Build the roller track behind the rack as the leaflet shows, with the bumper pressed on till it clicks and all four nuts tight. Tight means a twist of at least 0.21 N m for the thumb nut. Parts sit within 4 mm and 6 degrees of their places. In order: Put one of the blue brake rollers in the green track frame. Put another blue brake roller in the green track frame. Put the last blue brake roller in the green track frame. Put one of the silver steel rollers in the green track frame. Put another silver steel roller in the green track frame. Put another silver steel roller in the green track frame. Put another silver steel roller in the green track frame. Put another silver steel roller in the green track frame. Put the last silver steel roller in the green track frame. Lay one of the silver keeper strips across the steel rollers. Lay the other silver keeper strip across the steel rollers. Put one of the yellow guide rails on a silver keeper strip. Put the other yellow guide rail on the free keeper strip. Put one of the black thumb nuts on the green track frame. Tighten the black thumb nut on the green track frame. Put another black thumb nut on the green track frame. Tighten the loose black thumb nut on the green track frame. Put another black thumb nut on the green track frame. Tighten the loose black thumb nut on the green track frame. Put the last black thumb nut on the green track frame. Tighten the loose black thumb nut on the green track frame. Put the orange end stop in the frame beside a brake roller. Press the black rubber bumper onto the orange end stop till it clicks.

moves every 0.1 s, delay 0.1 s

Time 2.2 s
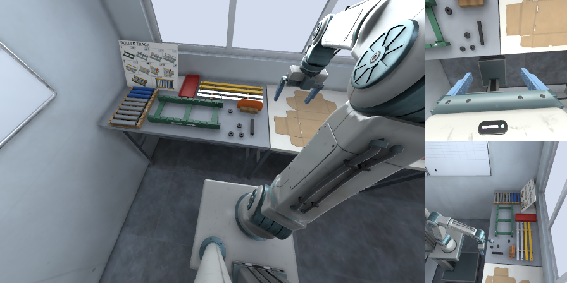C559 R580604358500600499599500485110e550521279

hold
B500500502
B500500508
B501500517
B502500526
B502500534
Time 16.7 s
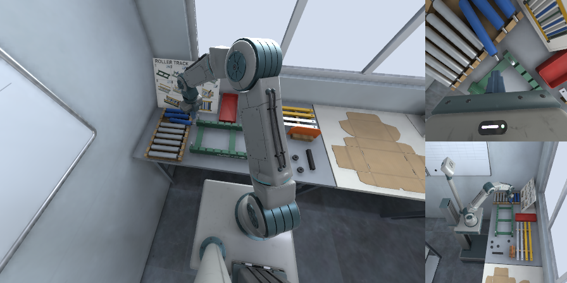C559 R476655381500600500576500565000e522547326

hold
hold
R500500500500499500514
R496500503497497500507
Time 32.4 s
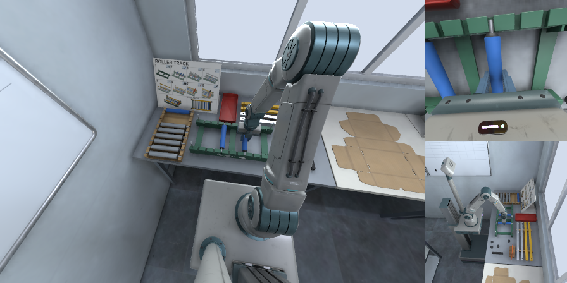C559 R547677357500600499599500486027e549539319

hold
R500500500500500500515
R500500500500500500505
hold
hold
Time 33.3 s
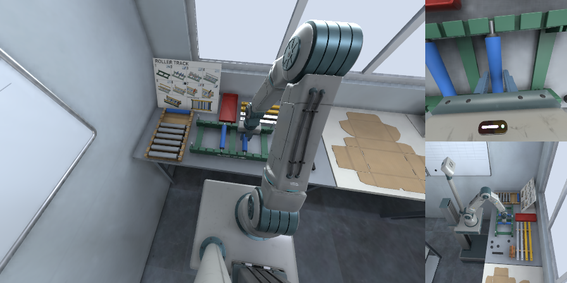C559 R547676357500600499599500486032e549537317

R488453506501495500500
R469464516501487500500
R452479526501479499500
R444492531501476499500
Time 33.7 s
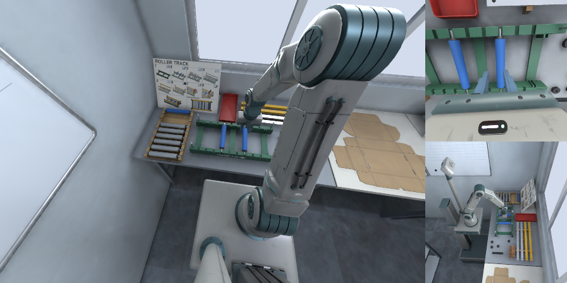C559 R541657361500600501600500494032e546530306

R441498532501475500500
R441501532501474500500
R441501533501474499500
R441500532502474499500
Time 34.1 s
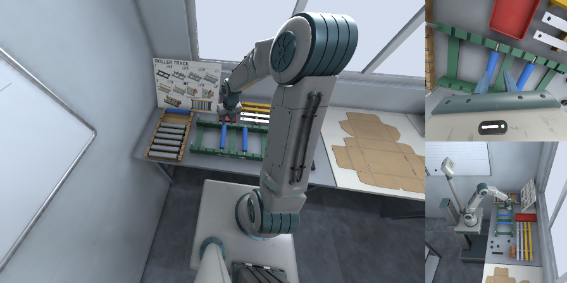C559 R518655374501600502595499530032e539535313

R440500532502474499500
R441500532502475499500
R441500533501475499500
R441500533501474499500
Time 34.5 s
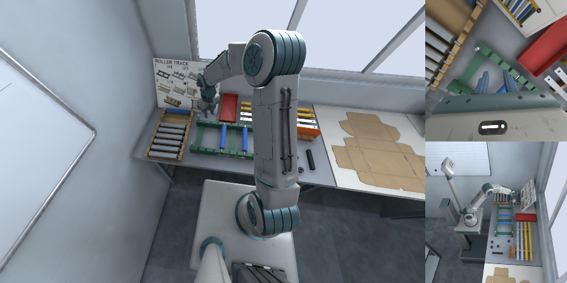C559 R493655388502600504578496563032e529545325

R442500532502474499500
R441500532502475499500
R442501532502475499500
R443503531502475498500
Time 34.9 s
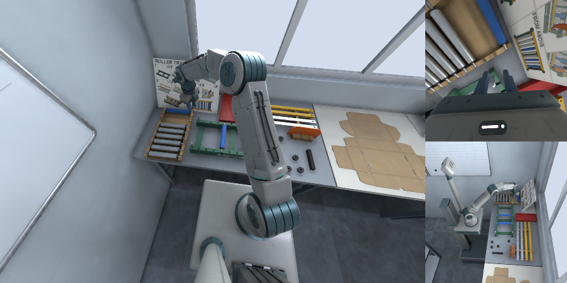C559 R472655400502600505553495584032e517560335

R451508528502478498500
R460516523502483499500
R474525518501489500500
R485530512501494500500
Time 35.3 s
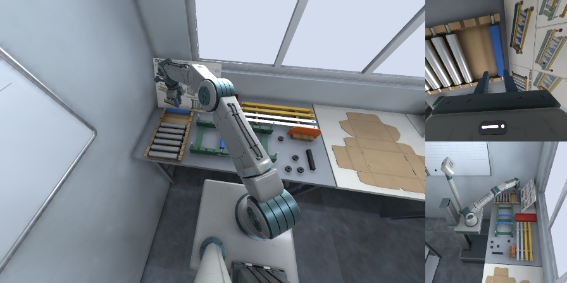C559 R450658412502600507522493597032e502583341

R494528508501497500500
R498521504
R500512502
R500505501
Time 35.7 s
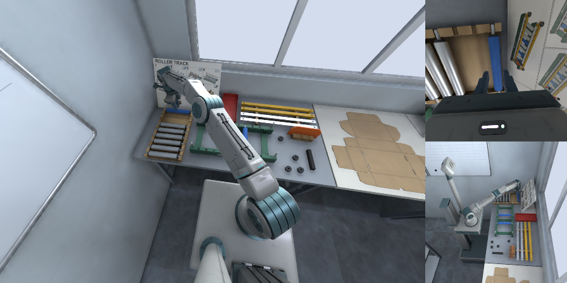C559 R445670417502600508514492599032e496598343

hold
hold
R500507501
R500515502501499500500
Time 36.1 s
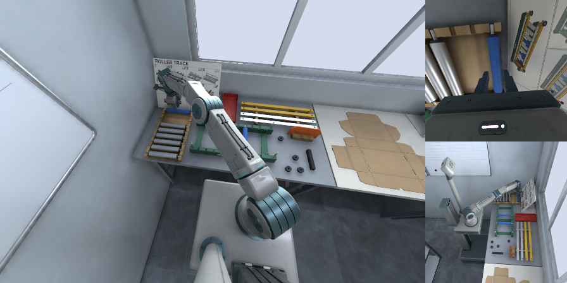C559 R444672417502600508514492599032e496599343

R500520502
R500519501
R500516501
R500513501
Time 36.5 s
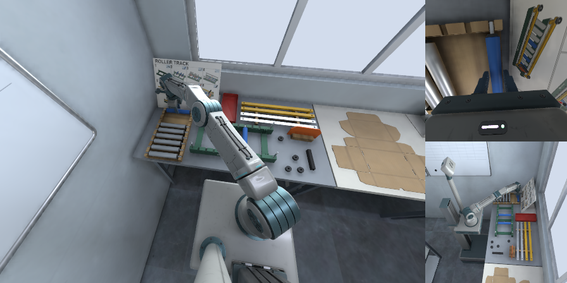C559 R444679418502600509513491599032e495603343

R500507501
R500502500500500500468
hold
hold
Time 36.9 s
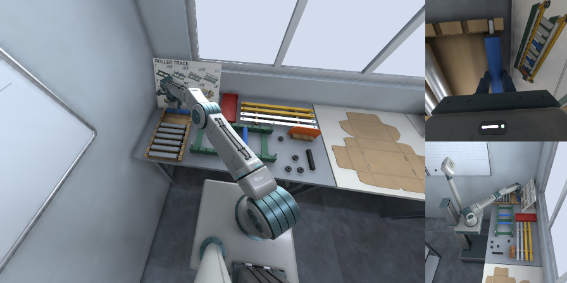C559 R444682418502600509513491599027e494607343

hold
R501498500
R501490500
R500479500
R500463500
R502451499500501500500
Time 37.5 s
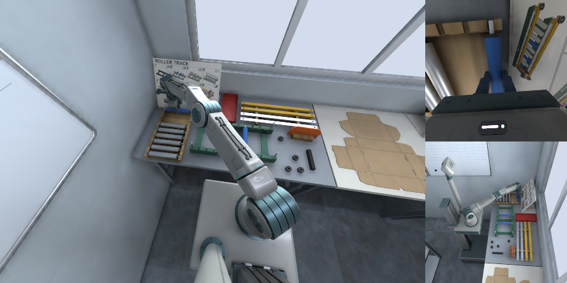C559 R445678418502600509513491599027e495604343

R513448494499505500500
R525453487499509501500e532437498
R539469481499513502500
R549486475499517502500
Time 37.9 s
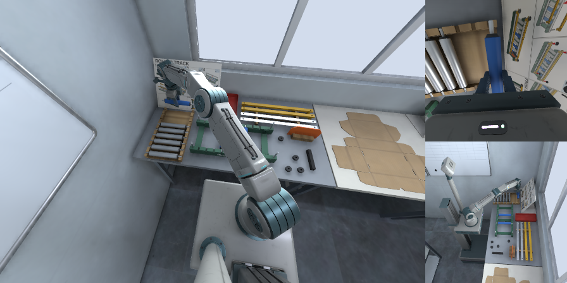C559 R448661417502600508518491598027e502585342

R555498472498520501500
R557499470498521501500
R559499470498521501500
R559499470498521502500
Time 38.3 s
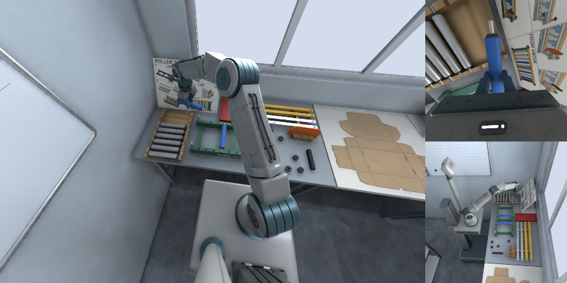C559 R471656405501600507545493589027e519561336

R559500471498521501500
R559500471498521501500
R559499470498521501500
R559499471499521501500
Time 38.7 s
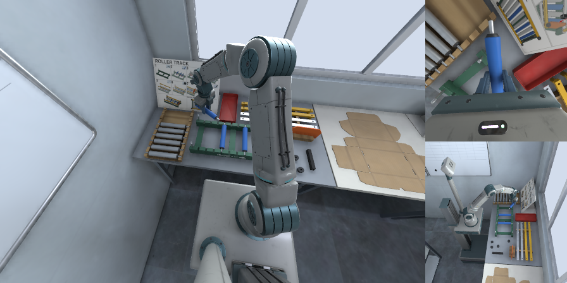C559 R492655394501600505567496574027e532546327

R559499471499521501500
R559500471498521501500
R559499471498522500500
R559499471498522500500
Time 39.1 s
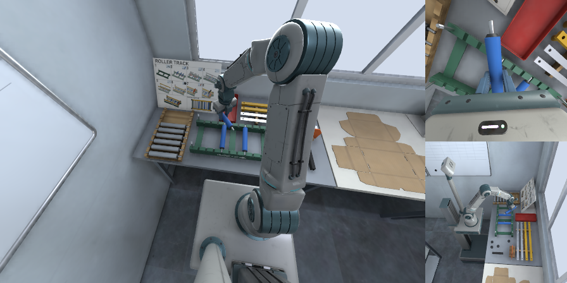C559 R520655380500600503589498546027e542537316

R558499471499521500500
R559500470499521501500
R558500471498521500500
R557502472498520500500
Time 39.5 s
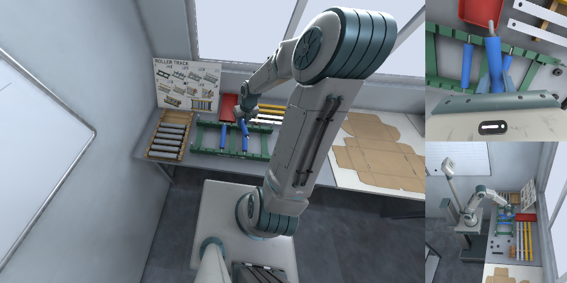C559 R544655367500600502599499516027e549531307

R550509476499518500500
R540520480499515500500
R526528487499509500500
R514532493499505500500
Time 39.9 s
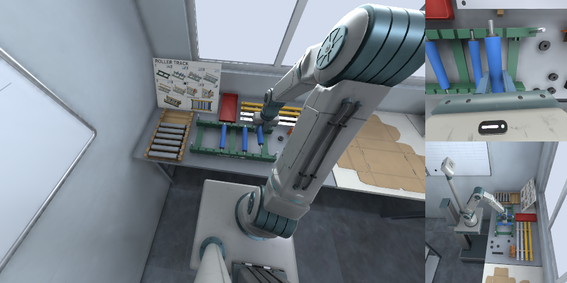C559 R564659357500600500600500490027e556530304

R506527497
R502519499
R500509500
hold
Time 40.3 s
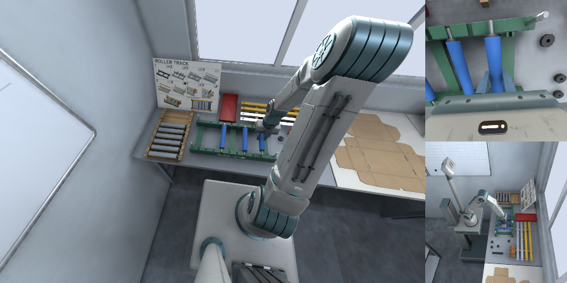C559 R568671354500600499599500486027e560536311

hold
R500505500
R499512501
R499513501
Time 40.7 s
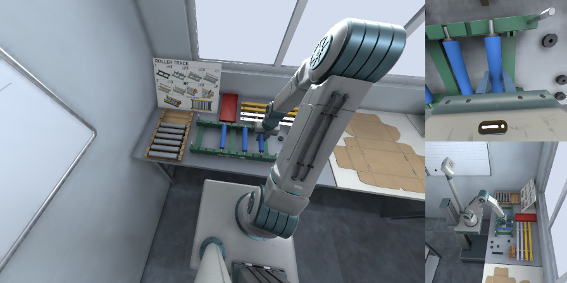C559 R568672354500600499599500486027e560536313

R500510500
R500505499
hold
hold
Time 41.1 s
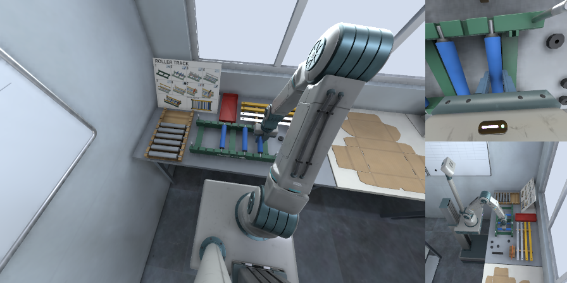C559 R568677354500600499599500486027e560539316

R500500500500500500515
R500500500500500500505
hold
hold
R500499500
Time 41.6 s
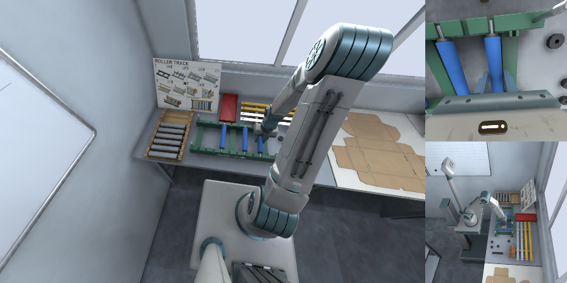C559 R568677354500600499599500486032e560539316

R500491500
R500481500
R500466500
R497456499500499500500
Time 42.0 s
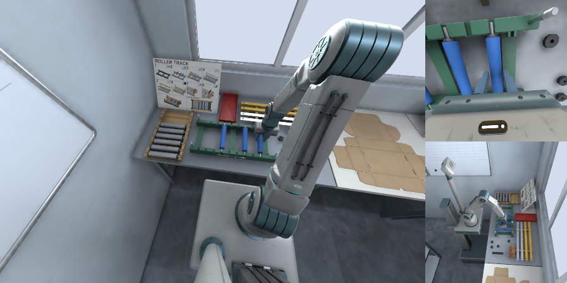C559 R568672354500600499599500486032e560537313

R481457497500494500500
R462467494500488500500
R447483493500482500500
R440495491500480500500
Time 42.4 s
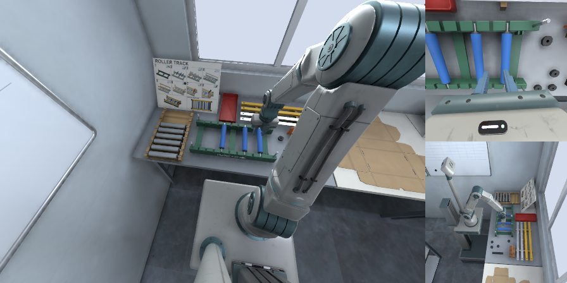C559 R558656353500600500600500497032e553528300

R437500491499479500500
R436500491499479500500
R436500490500478500500
R437500490500478501500
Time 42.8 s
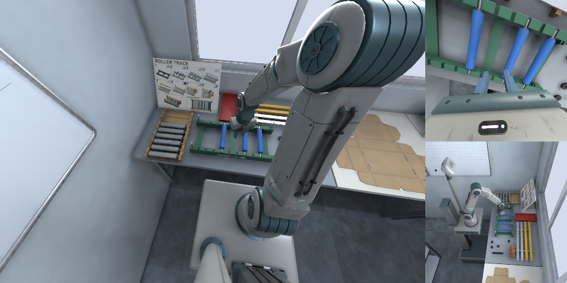C559 R531655350501600499596499528032e545526298

R437500490500479501500e484503507
R437501491500479501500
R437501491500479500500
R437500490500479500500
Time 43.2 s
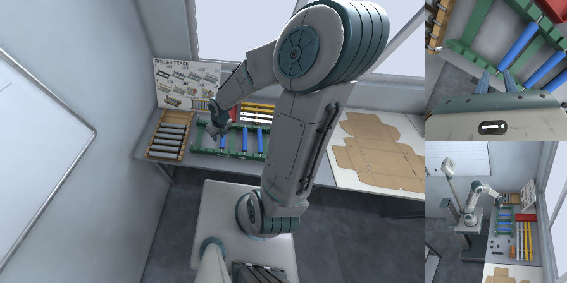C559 R505656346501600500583500556032e537528300

R437499491500479501500
R437500491500479501500
R437500491500478501500
R437500490500478500500
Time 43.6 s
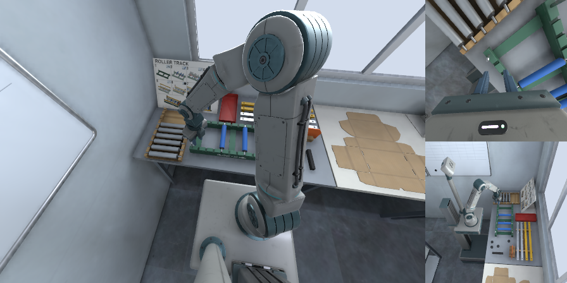C559 R479656343501600500562500578032e527531305

R437500490500479500500
R438501491500479500500
R440502491500480501500
R445505491500482501500
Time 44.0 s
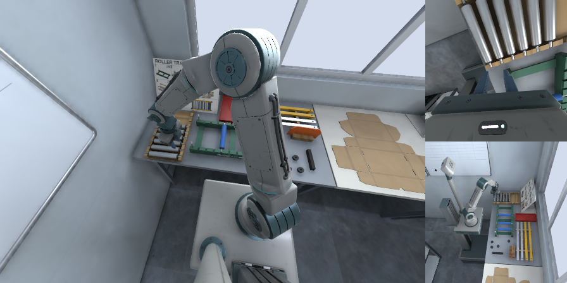C559 R453656339501600500535500594032e514538311

R456513493500485501500
R467522495500489500500
R481528498500493500500
R490529499
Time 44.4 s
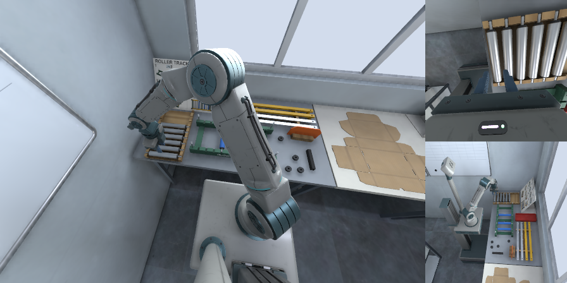C559 R435663337501600499516500599032e502548316

R496523500500499501500
R499516500
hold
R501502499
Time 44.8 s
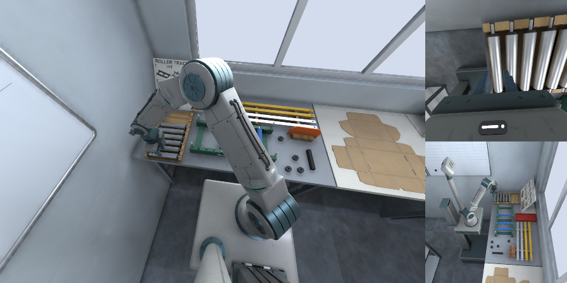C559 R434671337501600499514501599032e497554319

hold
R500500500
R500501500
R500507500
R499514500500499500500
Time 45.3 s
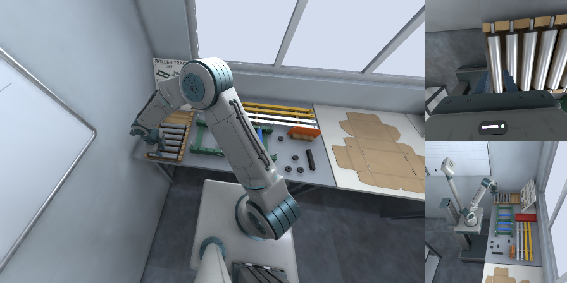C559 R434672336500600499514501599032e497554319

R499519501
R499519501
R501516500
R500512500
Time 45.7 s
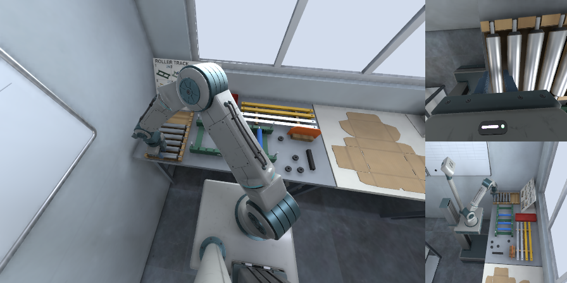C559 R434679337501600499513501599032e494558321

R500507500
R500502500500500500468
hold
hold
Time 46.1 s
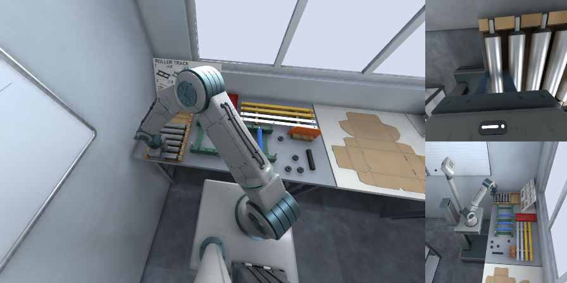C559 R433682337501600499513501599028e493560322

hold
R500498500
R501490500
R501478500
R501462500
R502450501500502500500
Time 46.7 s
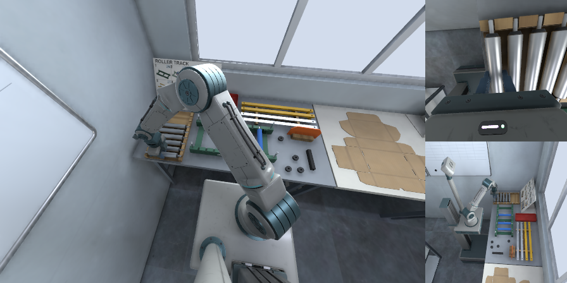C559 R434678337501600499513500599027e494557321

R511447506500509500500
R521454512500518500500
R531473518500526500500
R536490522500531500500e521487496
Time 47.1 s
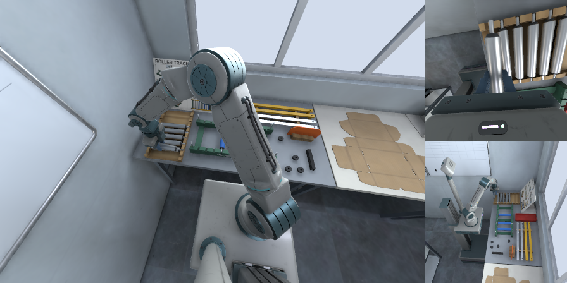C559 R438658339500600500526500597027e504546315

R538499523500534500500e518491499
R538500523500534500500
R538499522500533500500
R539499523500533499500
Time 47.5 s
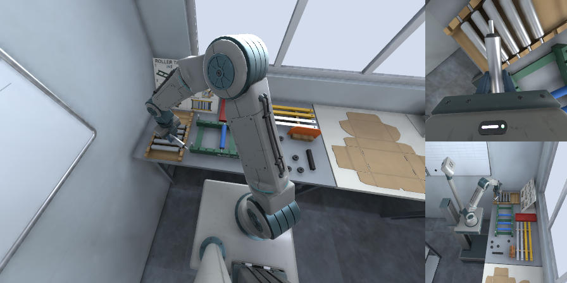C559 R453656348500600500567500574027e512541313

R539499523500533500500
R539500523500533500500
R538500522500533500500
R537502522500532500500
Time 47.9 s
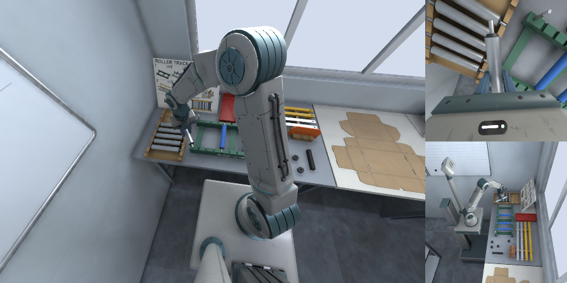C559 R467656356500600500592500540027e517538312

R533511519500529500500
R527521516500524500500
R517530511500515500500
R509532506500508499500
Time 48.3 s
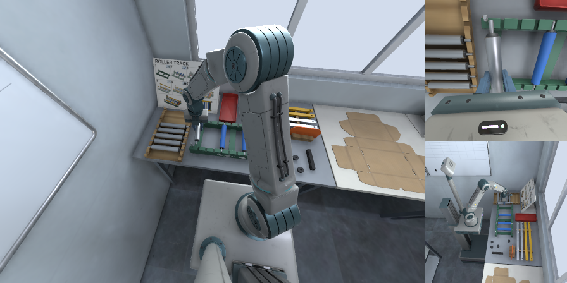C559 R482659365500600499600500497027e520539315

R504526502
R501517500
R500508500
hold
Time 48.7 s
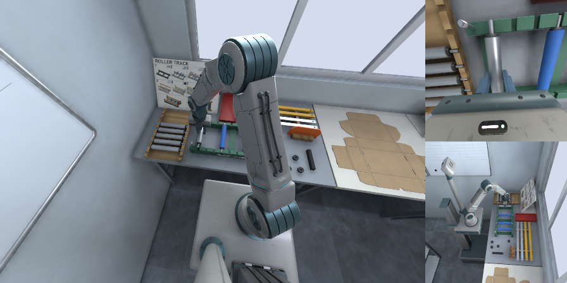C559 R486671367501600499599499486027e517544321

R500499500
hold
R500499499500500501500
hold
R501502500
